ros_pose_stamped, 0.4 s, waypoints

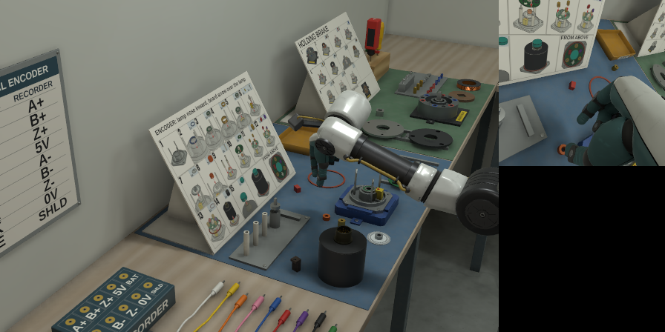R 581 -337 122, 4 4 -100, 59 -81 -1, 14, tips 15 26 125, 15 67 125, 6 43 74, -10 40 66, -22 39 60. Base. Camera 150 844 797, 40 -79 -46, -89 -46 0
pose: {position: {x: 0.5809, y: -0.3372, z: 0.1222}, orientation: {x: -0.950, y: -0.311, z: -0.025, w: 0.012}}
gripper: {position: 0.0143}
thumb: {thumb_x: 0.0147, thumb_y: 0.0258, thumb_z: 0.1247}
index: {index_x: 0.0148, index_y: 0.0673, index_z: 0.1250}
middle: {middle_x: 0.0065, middle_y: 0.0430, middle_z: 0.0737}
ring: {ring_x: -0.0101, ring_y: 0.0402, ring_z: 0.0660}
little: {little_x: -0.0216, little_y: 0.0390, little_z: 0.0597}
base: {forward: 0.0000, left: 0.0000, turn_left: 0.000}

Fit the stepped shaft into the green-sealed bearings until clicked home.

pose: {position: {x: 0.6515, y: -0.2724, z: 0.1105}, orientation: {x: -0.875, y: -0.484, z: 0.003, w: 0.001}}
thumb: {thumb_x: 0.0149, thumb_y: 0.0263, thumb_z: 0.1242}
index: {index_x: 0.0148, index_y: 0.0664, index_z: 0.1249}
middle: {middle_x: 0.0064, middle_y: 0.0432, middle_z: 0.0740}
ring: {ring_x: -0.0102, ring_y: 0.0402, ring_z: 0.0658}
little: {little_x: -0.0213, little_y: 0.0390, little_z: 0.0599}
base: {forward: -0.0001, left: -0.0003, turn_left: 0.000}
